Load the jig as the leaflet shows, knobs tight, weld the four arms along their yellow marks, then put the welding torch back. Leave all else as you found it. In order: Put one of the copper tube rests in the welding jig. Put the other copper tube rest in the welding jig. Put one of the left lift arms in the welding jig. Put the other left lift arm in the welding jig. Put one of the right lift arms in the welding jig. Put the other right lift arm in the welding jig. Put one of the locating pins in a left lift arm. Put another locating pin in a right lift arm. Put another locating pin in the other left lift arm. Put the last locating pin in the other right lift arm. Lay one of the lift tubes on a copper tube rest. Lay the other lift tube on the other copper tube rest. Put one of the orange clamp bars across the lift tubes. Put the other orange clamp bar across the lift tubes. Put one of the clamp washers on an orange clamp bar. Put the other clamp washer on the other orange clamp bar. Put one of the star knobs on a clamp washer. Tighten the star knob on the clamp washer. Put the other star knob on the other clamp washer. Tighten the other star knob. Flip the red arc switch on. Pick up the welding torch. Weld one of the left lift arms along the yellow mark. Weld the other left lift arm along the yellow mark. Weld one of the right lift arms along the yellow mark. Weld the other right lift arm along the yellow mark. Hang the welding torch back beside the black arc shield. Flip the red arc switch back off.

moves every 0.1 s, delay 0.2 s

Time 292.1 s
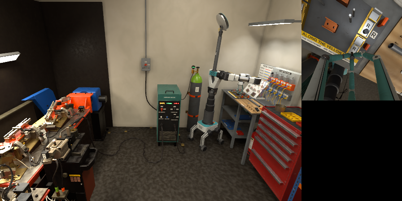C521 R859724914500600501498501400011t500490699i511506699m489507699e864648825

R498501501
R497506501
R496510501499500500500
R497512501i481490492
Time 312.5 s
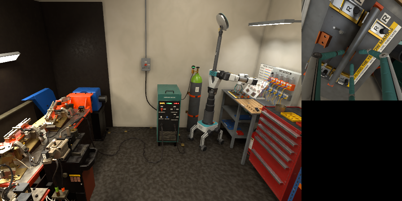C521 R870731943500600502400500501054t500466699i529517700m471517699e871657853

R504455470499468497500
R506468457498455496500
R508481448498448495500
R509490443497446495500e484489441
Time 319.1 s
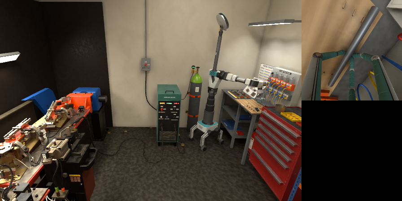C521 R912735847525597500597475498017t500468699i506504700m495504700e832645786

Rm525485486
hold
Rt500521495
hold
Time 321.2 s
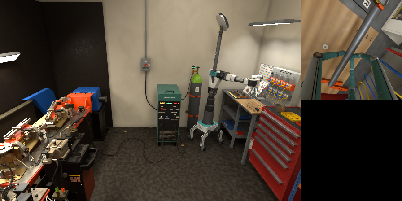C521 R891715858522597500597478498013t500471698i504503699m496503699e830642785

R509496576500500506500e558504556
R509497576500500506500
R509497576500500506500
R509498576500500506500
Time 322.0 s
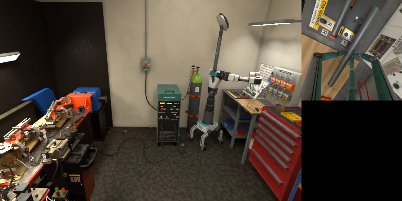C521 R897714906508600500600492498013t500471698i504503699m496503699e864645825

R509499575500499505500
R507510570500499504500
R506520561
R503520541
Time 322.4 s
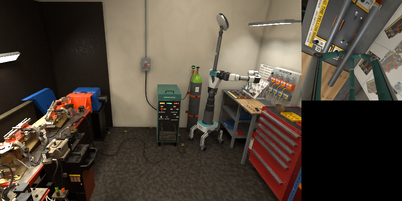C521 R900714930501600500600499498013t500471698i504503699m496503699e871646849

R501511522
hold
hold
hold
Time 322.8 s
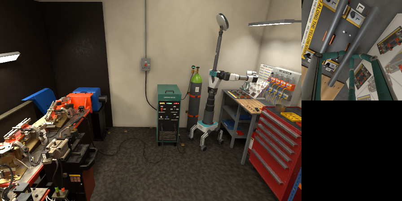C521 R901720943500600499600500499013t500471698i504503699m496503699e872649859

hold
hold
R498498500
R498499500
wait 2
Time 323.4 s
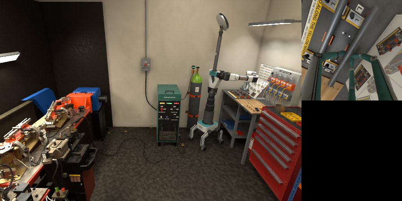C521 R901720943500600500600500499013t500471698i504503699m496503699e872649858

hold
R499508500500501500500
R500517500
R500522500500501501500
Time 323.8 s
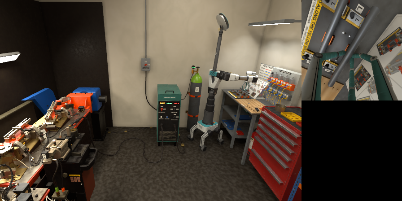C521 R901721943500600500600500499013t500471698i504503699m496503699e872649858

R500519500
R499516500
R498513500
R499509500
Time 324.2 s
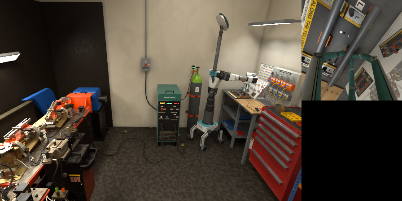C521 R902728943499600500600501498013t500471698i504503699m496503699e872653859

R499504501
hold
Rt500521494
hold
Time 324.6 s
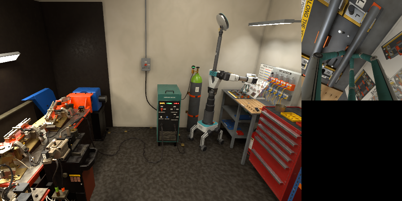C521 R902731943499600500600501498013t500471698i504503699m496503699e872654859

hold
Rt500511498i486492494m513492494
Rt500500501i500500501m500500501
Rt500499500i501500500m499500500
Rt500499500i501501500m499501500
Rt500499499i502501499m499501499
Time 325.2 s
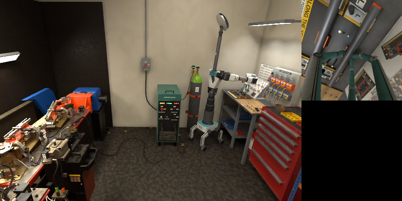C521 R902730943499600500600501498016t500468699i505503699m495503699e872654859

Rt500497500i502502500m498502500
Rt500491500i511506500m489507500
Rt500488501i522513501m478512501
Rt500492500i527515500m474514500
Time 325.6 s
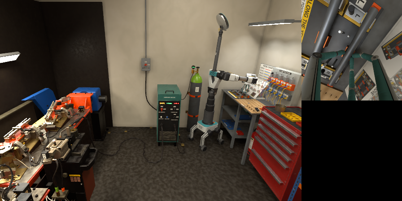C521 R902731943499600500600501498020t500466699i507504698m493504698e872654859

Rt500498500i514508500m486507500
Rt500502500i502501500m497502500
Rt500504501m502499501
Rt500504500
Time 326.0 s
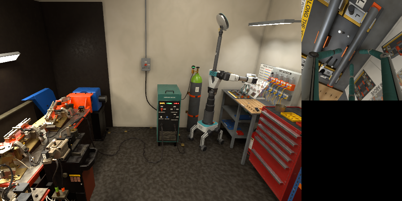C521 R902731943499600500600501498065t500456699i532519699m468518699e872654859

Rt500504500m501499500
Rt500504500
Rt500504500
R498496500t500502500i498498500m503499500
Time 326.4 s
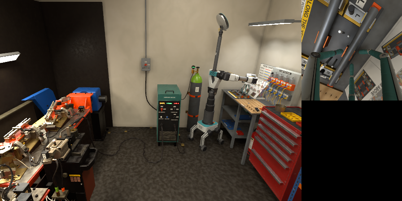C521 R902731943499600500600501498058t500462699i529517699m471517700e872654859

R498482498t500508499i490494498m511494498
R498466494500502499500t500502500i501500500m499501500
R497457484500515500500
R496458472500530500500
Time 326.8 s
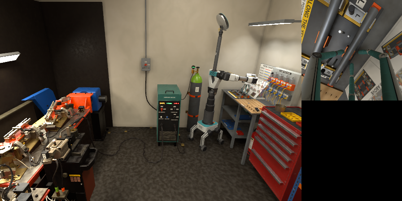C521 R902729943499600500600501498043t500469699i523513698m477513698e872652858

R495470460500544501500t500499500
R495481451500551502500
R494491446499554502500e489495449
R494496443499555502500e486497447
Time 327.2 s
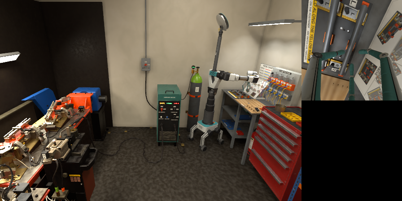C521 R901717934500600501594501466054t500466699i529516699m471517699e871648847

R493498443499555502500
R493499443499555502500
R493499443498555502500
R494499442498555502500
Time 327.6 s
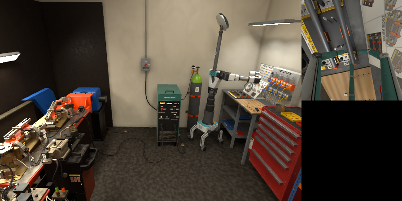C521 R899715916498600501558502419055t500466699i529516699m471517699e866647830

R494499442498555502500
R494499442498555502500
R493498443497555502500
R493498443497555502500
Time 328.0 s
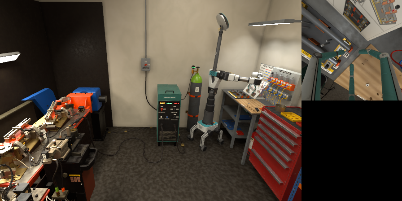C521 R898716897497600501502501400055t500466699i529516699m471517699e858647815

R493498443497555502500
R494499443497555501500
R494499442497555501500
R494499443497555501500
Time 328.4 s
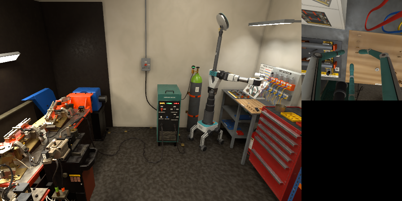C521 R896716879495600501444498417055t500466699i529516699m471517699e849646802

R493498443496555502500
R493499443496555502500
R494498443496555502500
R494499442496555501500
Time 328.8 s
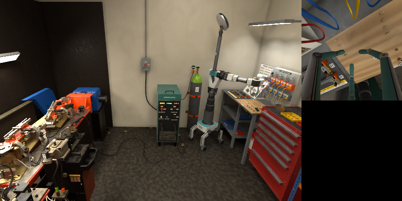C521 R894716862495600501410496457055t500466699i529516699m471517699e841645793

R494498442496555501500
R493498442496555501500
R494498443496555501500
R493499443495555502500
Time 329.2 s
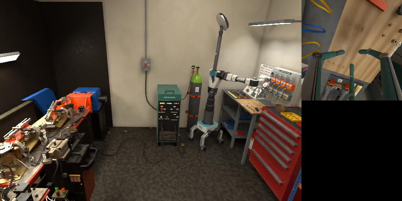C521 R892716841493600500403493524055t500466699i529516699m471517699e827642783

R494499442495555502500e473496485
R494499442495555502500e474497486
R494498442495555501500e475498488
R493498443495553501500
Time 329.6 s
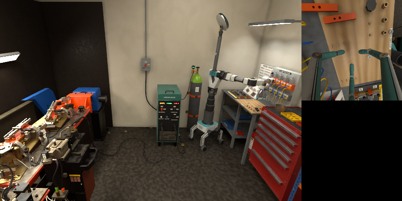C521 R891716823491600500435494575055t500466699i529516699m471517699e818640778

R493502445495547501500
R495506448496538501500
R503516457497525501500
R509523469498513500500
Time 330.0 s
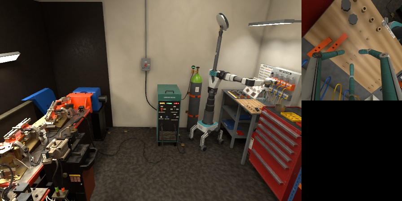C521 R889716805490600501486498599055t500466699i529516699m471517699e810638775

R510520482
R507512492
hold
hold
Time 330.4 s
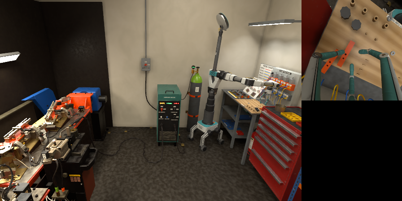C521 R891722795489599501502500600055t500466699i529516699m471517699e811638775

hold
hold
hold
hold
R499498502
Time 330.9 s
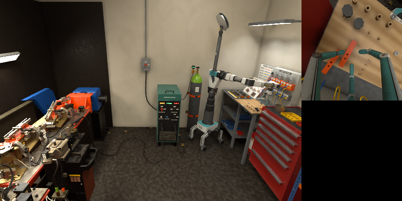C521 R892723794490599500502500600055t500466699i529516699m471517699e812639775

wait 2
R498516501
R498533501
R498541500
R499536500
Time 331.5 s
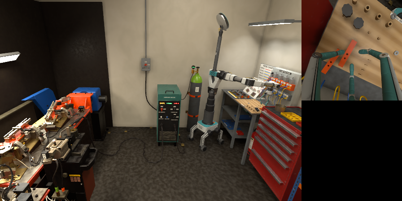C521 R892725795490599500502500600055t500466699i529516699m471517699e813639776

R499522500
hold
R498502501
hold
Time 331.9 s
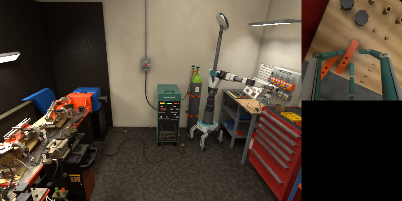C521 R892736794490599500502500600054t500466699i529516699m471517699e814639776

hold
Rt500505500i496498500m503498501
hold
Rt500505500i496498500m503498501
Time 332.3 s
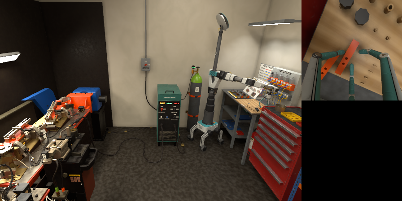C521 R892736795491600500502500600054t500467699i529516699m471516699e814639776

Rt500499500i496498500m504498500
Ri496498500
Ri496498500m504498500
Ri496498500m504498500
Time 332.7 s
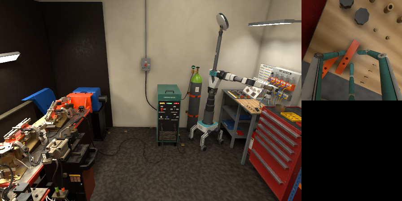C521 R892736795491600500502500600046t500470700i524513699m473515699e814639776

Ri496498501
Ri496498501m503498501
Ri496498500m503498501
Ri495497500m503498501
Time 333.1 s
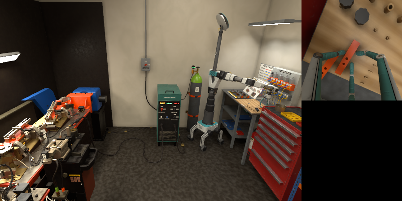C521 R892736795491600500502500600042t500469700i519511699m476514699e814639776

Ri495497500m504498500
Ri495497500m504498500
Ri495497500m504498500
Ri495497500m504498500
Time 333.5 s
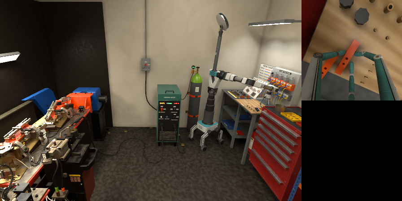C521 R892736795491600500502500600035t500469700i513507700m478513699e814639776

Ri495497499m504498500
Ri494496499m504498500
hold
Ri496497500m503498501
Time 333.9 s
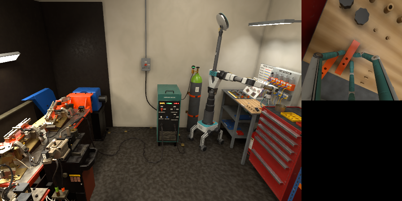C521 R892736795491600500502500600028t500469700i507505700m482511699e814639776

Ri500499500m503498501
Rm503498501
Rm504498500
Rm504497500
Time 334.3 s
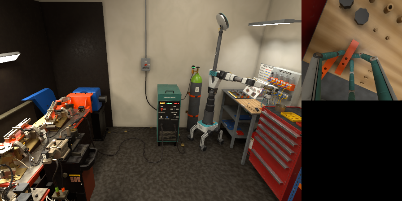C521 R892736795490600500502500600024t500468700i505504700m485509699e814639776

Rm504497500
Rm504498500
Rm504498500
Rm504498500
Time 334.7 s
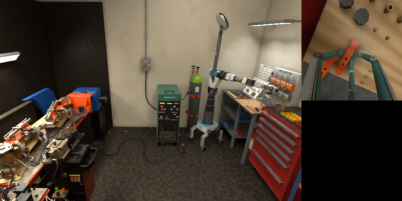C521 R892737795490600500502500600020t500468700i505504700m490506699e814639776

hold
Rm504498500
Rm504497500
Rm504497500
Rt500505499i493495497m506496498
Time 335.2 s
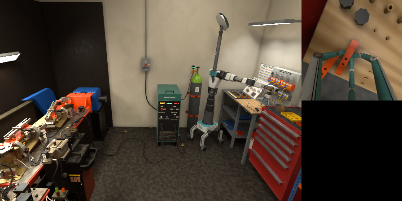C521 R892737795490600500502500600017t500468700i506503700m495503700e814639776

Rt500515496i481489491m516490491
Rt500524493i471483484m527484485
Rt500525492i469482482m529483483
hold
Rt500524493
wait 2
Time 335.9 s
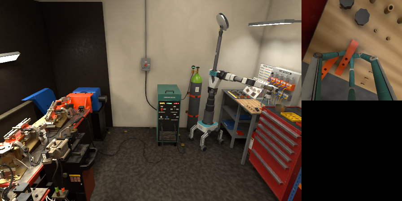C521 R892737794490599500502500600012t500472698i504502699m496503699e814639776

R495476501
R491454503e488497495
R487438511e485497494
R485439524i470482483e490499496
R487456543
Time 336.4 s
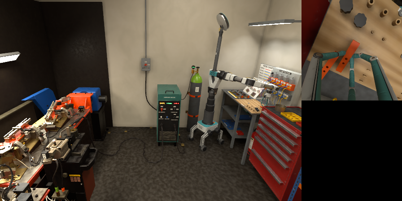C521 R891730795490599500502500600012t500472698i503503699m496503699e812639776

R491474559
R494488571
R495495575
R495497577
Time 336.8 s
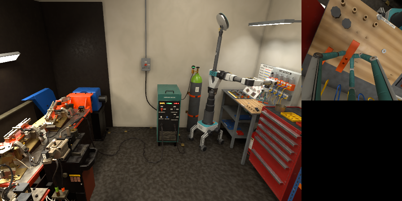C521 R887717808490600500502500600012t500472698i503503699m496503699e810638775

R494498577
R494498577
R494498576
R495498576
